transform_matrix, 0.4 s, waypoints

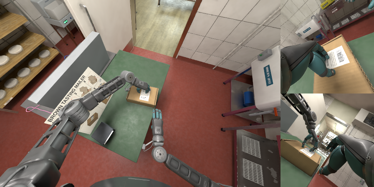R 347 -79 1015, 71 2 -70, 70 2 71, 70, tips 15 4 124, 21 89 125, 4 89 125, -13 89 122. L 554 10 951, 0 -2 -100, -2 100 -2, 42, tips 21 -17 125, 21 -74 125, 4 -74 125, -13 -75 122. Base. Head 5 66. Camera 219 5 1663, 41 3 -91, 8 -100 0
right matrix: -0.031 0.702 0.712 0.347 1.000 0.021 0.024 -0.079 0.002 0.712 -0.702 1.015; gripper: 0.070; thumb: 0.015 0.004 0.124; index: 0.021 0.089 0.125; middle: 0.004 0.089 0.125; ring: -0.013 0.089 0.122
left matrix: -1.000 -0.022 0.003 0.554 -0.022 1.000 -0.022 0.010 -0.003 -0.023 -1.000 0.951; gripper: 0.042; thumb: 0.021 -0.017 0.125; index: 0.021 -0.074 0.125; middle: 0.004 -0.074 0.125; ring: -0.013 -0.075 0.122
base: 0.000 0.000 0.000
head: 0.081 1.152

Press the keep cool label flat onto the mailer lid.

right matrix: -0.030 0.700 0.713 0.347 1.000 0.020 0.022 -0.080 0.001 0.713 -0.701 1.014
left matrix: -1.000 -0.020 0.008 0.585 -0.020 0.999 -0.026 0.007 -0.007 -0.026 -1.000 0.947; thumb: 0.009 -0.017 0.124; middle: 0.003 -0.074 0.125
